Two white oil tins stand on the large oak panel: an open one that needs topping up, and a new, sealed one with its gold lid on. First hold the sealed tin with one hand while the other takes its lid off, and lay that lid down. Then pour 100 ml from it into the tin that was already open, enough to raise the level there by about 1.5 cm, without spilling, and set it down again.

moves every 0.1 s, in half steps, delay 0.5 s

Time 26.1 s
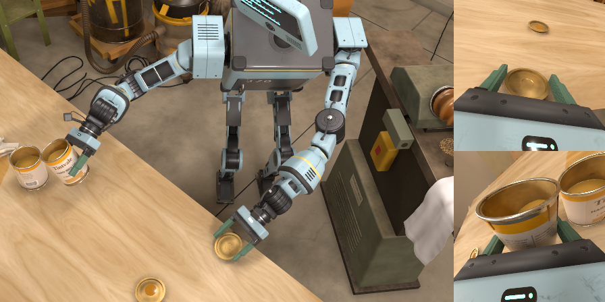C550 R394806473452543424430534563089e430817583 L522831427429544445439501579086e604785517

hold
L498502501
hold
L505492503
R501498502 L517482512499500498500
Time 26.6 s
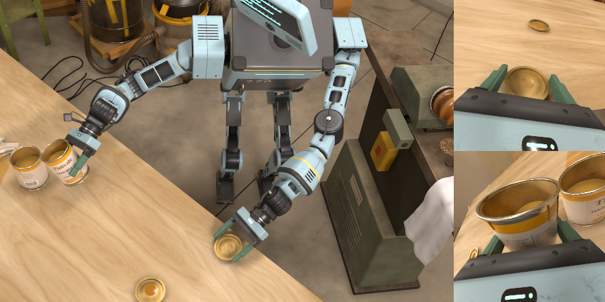C550 R394806473452543424430534563089e430817583 L522832427429544445439501579086e604786517

L529472520
L538464528
L545456533
L551446538
L551436538
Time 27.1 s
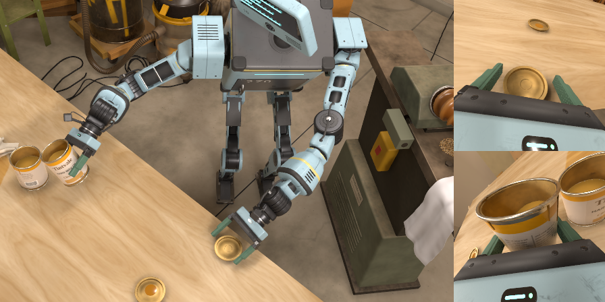C550 R394806473452543424430534563089e430817583 L522831428429544445439500579104e608783516

L547430536
L539430533
L533436528
L526446523
L521456516
